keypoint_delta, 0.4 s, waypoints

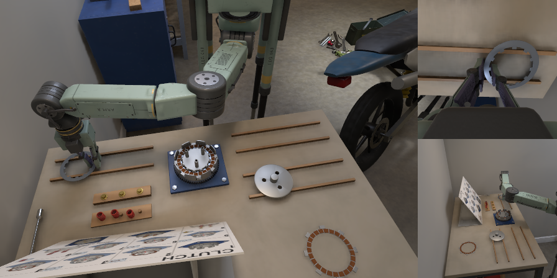R -380 638 452, 0 100 0, -98 0 -20, 14. Base. Camera 661, -3 77 64, 100 4 0

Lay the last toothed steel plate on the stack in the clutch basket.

R501488500494500500503500501 B500500500
